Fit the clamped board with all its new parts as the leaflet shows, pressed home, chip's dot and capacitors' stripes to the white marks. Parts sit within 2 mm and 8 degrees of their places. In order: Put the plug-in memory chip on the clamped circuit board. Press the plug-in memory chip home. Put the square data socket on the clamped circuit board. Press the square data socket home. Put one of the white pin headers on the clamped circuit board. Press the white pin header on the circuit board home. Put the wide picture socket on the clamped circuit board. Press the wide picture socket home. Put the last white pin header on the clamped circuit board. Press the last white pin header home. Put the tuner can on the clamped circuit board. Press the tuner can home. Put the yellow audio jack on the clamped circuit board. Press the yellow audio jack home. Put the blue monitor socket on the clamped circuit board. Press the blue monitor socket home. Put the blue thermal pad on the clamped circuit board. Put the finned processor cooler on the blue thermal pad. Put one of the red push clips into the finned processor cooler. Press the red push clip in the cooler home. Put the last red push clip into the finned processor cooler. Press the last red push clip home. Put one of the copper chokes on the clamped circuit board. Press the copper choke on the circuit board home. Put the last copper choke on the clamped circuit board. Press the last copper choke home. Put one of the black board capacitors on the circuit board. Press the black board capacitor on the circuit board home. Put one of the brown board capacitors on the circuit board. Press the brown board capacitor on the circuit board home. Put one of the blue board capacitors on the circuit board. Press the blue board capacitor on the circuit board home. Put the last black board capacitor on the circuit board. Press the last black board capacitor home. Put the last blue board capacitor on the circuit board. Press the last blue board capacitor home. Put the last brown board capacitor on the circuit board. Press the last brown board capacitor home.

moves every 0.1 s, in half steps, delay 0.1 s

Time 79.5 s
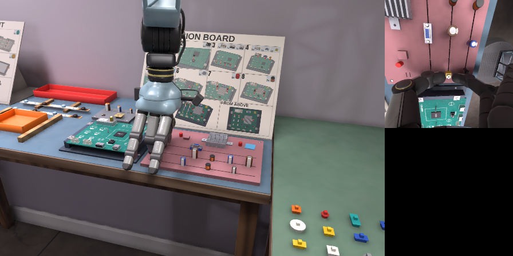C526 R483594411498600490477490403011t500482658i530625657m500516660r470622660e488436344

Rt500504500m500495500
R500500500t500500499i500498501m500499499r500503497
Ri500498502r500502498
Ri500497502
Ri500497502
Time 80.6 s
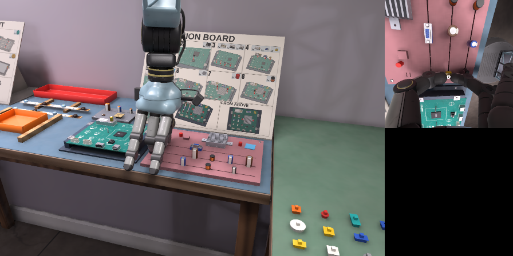C526 R483594411498600490477490403006t500484658i530621660m500513660r470618663e488436344

R500492500i500501499
R500488500
R498482500
R498474502
R495466508
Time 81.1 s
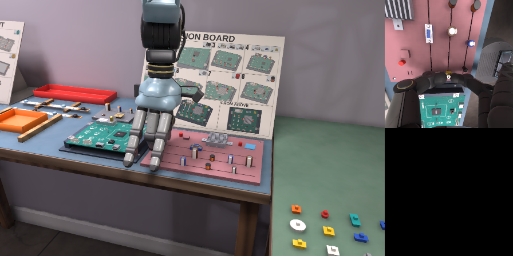C526 R483591411498600490477490403006t500484658i530620662m500513660r470618663e487435343

R488464521
R479468534
R468478551502500500500
R459490567
R454496576502500498500
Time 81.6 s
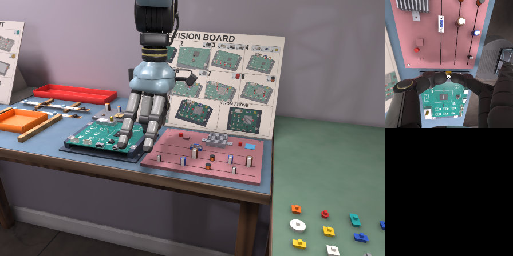C526 R478584419498600491477491403006t500484658i530620662m500513660r470618663e484432344

R452502576502500498500
R459506563504500498500
R470510548
R482516527
R491522515
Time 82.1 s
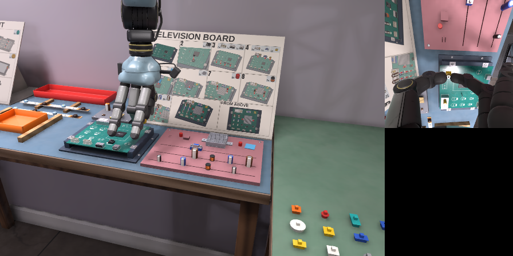C526 R468585435499600493477493403006t500484658i530620662m500513660r470618663e478436356

R496516504
R500506502502500500500
hold
hold
hold
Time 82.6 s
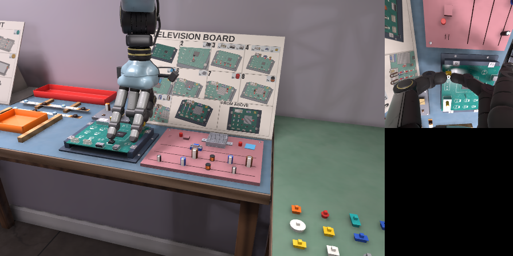C526 R467588436499600493477493403006t500484658i530620662m500513660r470618663e478438358

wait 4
R500502498
R500504498
hold
R500502500
R500504500
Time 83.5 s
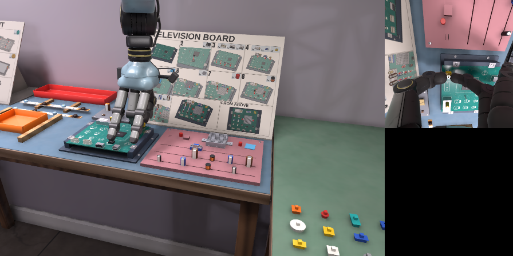C526 R467588436499600494477494403006t500484658i530620662m500513660r470618663e478439358

hold
R500504500
R500504500
hold
hold
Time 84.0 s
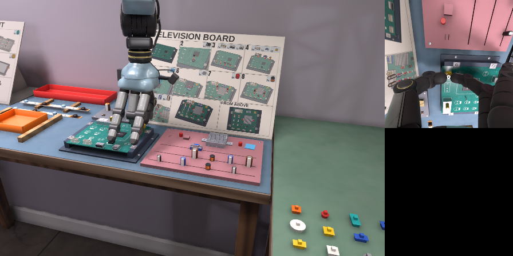C526 R467589436499600494477494403006t500484658i530620662m500513660r470618663e478439359

hold
Ri500502498r500504497
Ri500501499r500501499
Rt500499500i500501500m500501500r500501500
hold
Rt500498500i500501499m500502500r500501499
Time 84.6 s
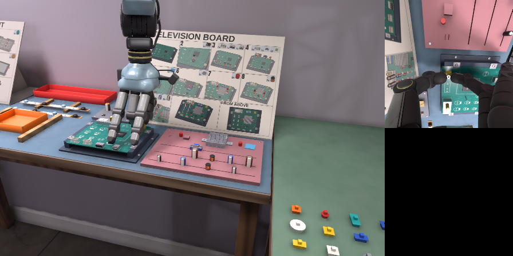C526 R467590436499600494477494403007t500483658i530619662m500513660r470617664e478439359

Ri500502498m500502500r500502499
R500498500i500504497r500504497
R500488500i500504497r500504496
R500478500t500502500i500504497m500498500r500505495
R500480498t500505500m500495500
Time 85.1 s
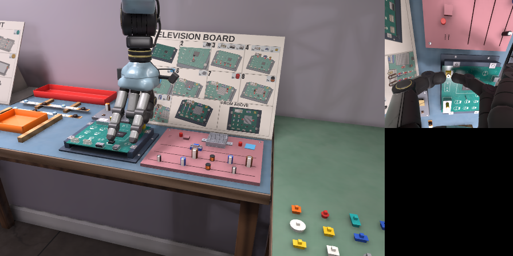C526 R467588436499600494477494403010t500482658i530623658m500515660r470620661e478439359

R500492500502502500500t500505500
R500500500504502500500t500504500m500495500
R500502500504500500500t500504500m500495500
Rt500504500
R500502502502500500500t500504500
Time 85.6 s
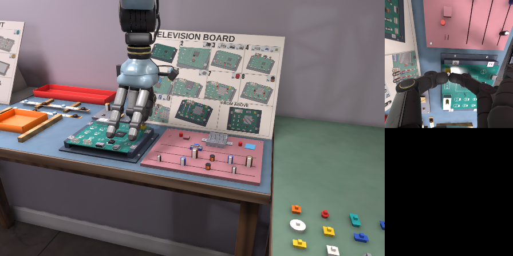C526 R467587436500600496477496403000t500488658i530625657m500509660r470620661e478437357

R500504502502500500500t500500499i500499501r500504496
R500508500t500500499i500498502r500503497
R500512498m500497499
R500514500r500504497
R500516500
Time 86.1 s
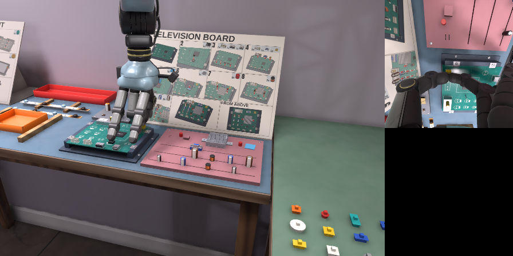C526 R467588436500600497477497403000t500488657i530623659m500508660r470618663e478437357

R500518500
R500518498
hold
hold
R500518500r500501499
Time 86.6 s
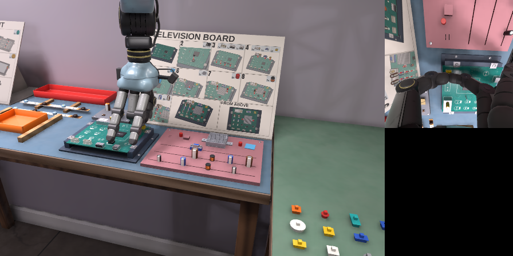C526 R467589436500600497477497403000t500489656i530623659m500508658r470620661e478438358

hold
R500520500
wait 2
R500506498t500502501m500496500
R500494498t500507498i500498502m500487495r500501499
R500484500t500513494i500495504m500479488r500498501
R504478498t500515491i500494505m500476483r500498502
R517484491498500500500t500510494i500498502m500483489r500502498
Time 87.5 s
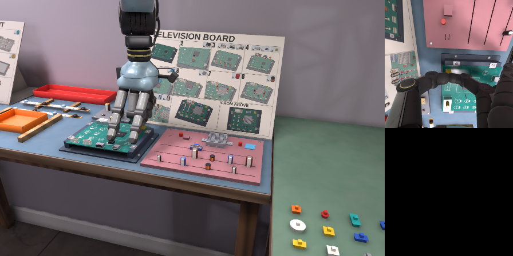C526 R467587436500600497477497403000t500489657i530620661m500507659r470617664e478437357

R537494481496500502500t500501498i500504497m500496496r500504497
R560500469492500503500t500495501i500507494m500506501r500505496
R577500458490500503500t500494501i500505495m500507501r500505496
R587500453488500503500i500503497m500506501r500505496
R593500451488500503500r500505496
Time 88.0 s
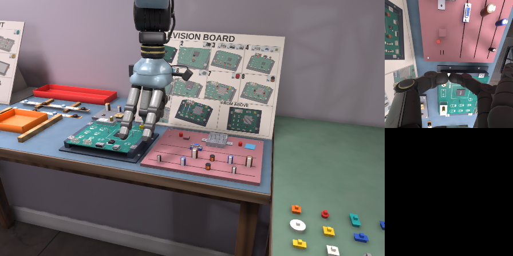C526 R478585430498600492477492403002t500486657i530623659m500511660r470618663e483437351

R593500453488502503500r500505495e545526464
R587502453488502503500e557538456
R573506460490500501500e549538464
R556512470492500501500
R531518484
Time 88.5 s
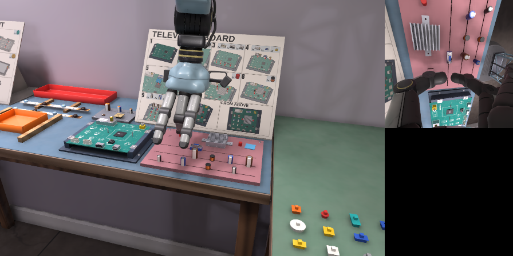C526 R500586418496598483477482404007t500484657i530624657m500514660r470624657e495444341

R515524493496500500500
R506518498
R502508500
hold
hold
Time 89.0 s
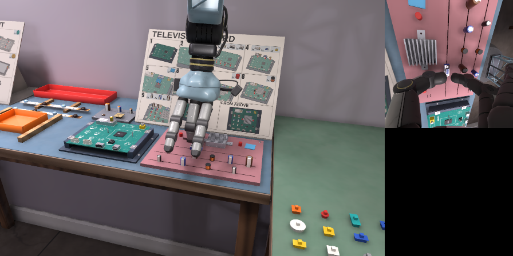C526 R505590416495598480477479405007t500484657i530624657m500514660r470624657e498448341

hold
hold
hold
R500506500
R500510502502500498500
R500514502
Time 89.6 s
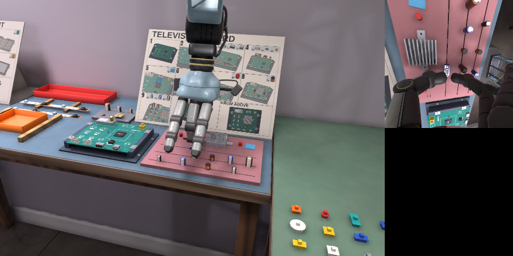C526 R505590416495598480477479405007t500484657i530624657m500514660r470624657e498448341

R498510500
R500508498
R500506500
R500504500
hold
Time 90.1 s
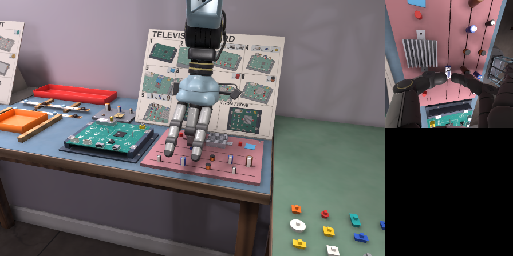C526 R505592416496598480477480405007t500484657i530624657m500514660r470624657e498449342

Rt500502500m500498500
Rt500505500m500495500
hold
Rt500504500m500495500
Rt500499500m500499499
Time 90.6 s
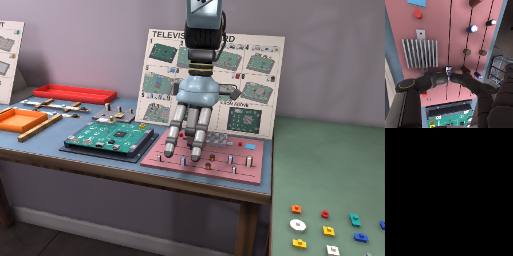C526 R505593416496598480477480405001t500487658i530624657m500511661r470624657e498449342

Rt500499499i500498502m500498498r500497503
Ri500496503
Rt500501500i500495504m500498499r500495504
Rr500496503
Ri500498502
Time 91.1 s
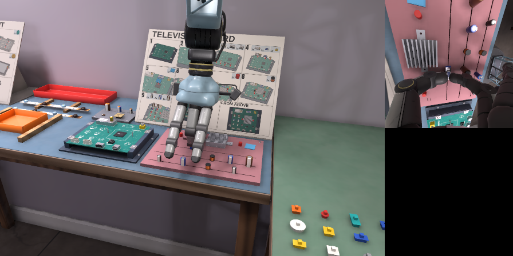C526 R505593416496598480477480405001t500486658i530620661m500511660r470620661e498449342

Rr500499501
hold
Rr500499501
hold
R500498500
R500496500
R500490500
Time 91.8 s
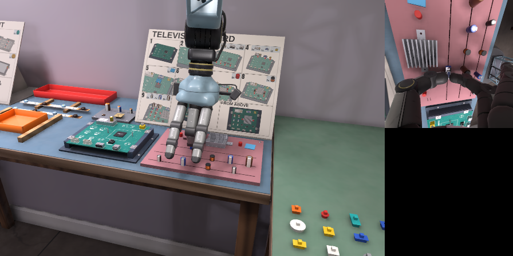C526 R505592416496598480477480405001t500486658i530618662m500511660r470618662e498449342

R500486500
R498476500
R494466500
R485458507
R471456514
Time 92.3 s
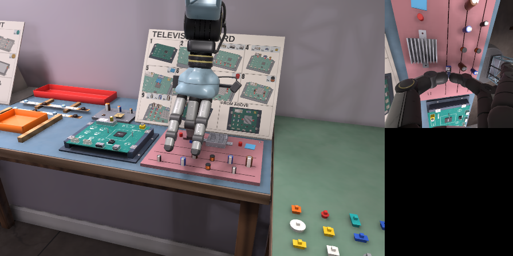C526 R504587416496598481477480405001t500486658i530618662m500510660r470618663e497446341

R452464524
R430476531502500500500
R413490539
R403496546502500500500
R401498548502500500500e467496541
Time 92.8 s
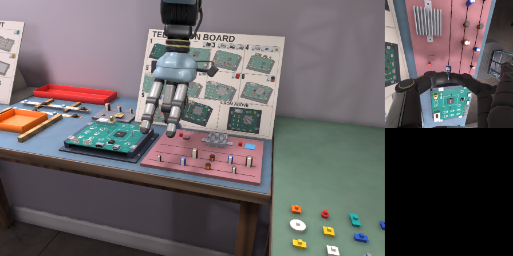C526 R488580423496598482476481405001t500486658i530618662m500510660r470618663e490440345

R399500546504500500500e467498541
R401500544e465498543
R405500543502498500500e463500545
R419506538502498500500e469504540
R438516529e479510534
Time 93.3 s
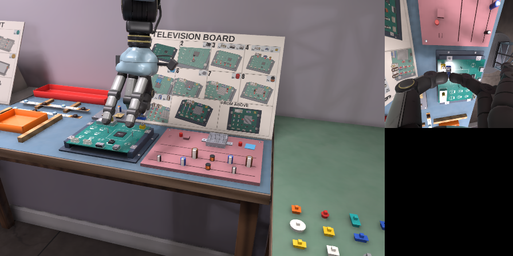C526 R463580435497599484477484404001t500486658i530618662m500510660r470618663e481440356

R459524517502500500500e488514525
R479530510
R490524503
R496512502
hold
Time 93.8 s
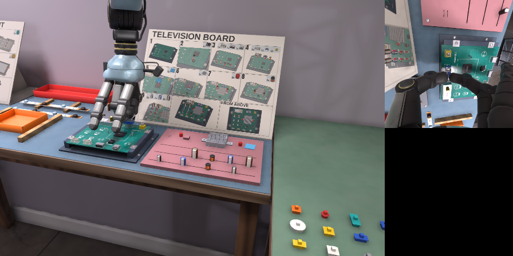C526 R456586439498599484477484404001t500486658i530618662m500510660r470618663e478443363

R500500500
hold
hold
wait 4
R500500500504500500500
R500502500508500499500
